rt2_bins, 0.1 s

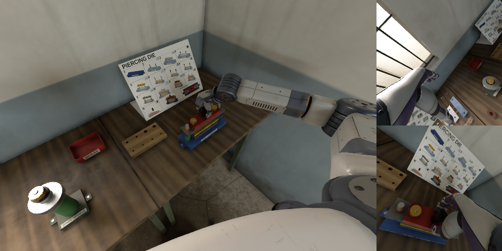R 574 -270 991, -1 -1 -100, 99 16 -1, 33, tips 15 23 124, 24 71 125, 6 70 125, -10 41 61, -21 39 55. L 357 515 1380, 0 0 -100, -100 0 0, 96, tips 15 12 123, 21 -106 124, 4 -106 125, -13 -107 122, -28 -104 102. Base. Head -20 51. Camera 121 -27 1518, 60 -22 -77, -35 -94 0

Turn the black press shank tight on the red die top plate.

0 128 128 129 128 128 157 169 128 128 128 128 128 128 128 128 128 128 128 128 128 129 130 128 128 128 128 128 128 0 128 128 128 128 128 128 128 128 128 128 128 128 128 128 128 128 128 128 128 128
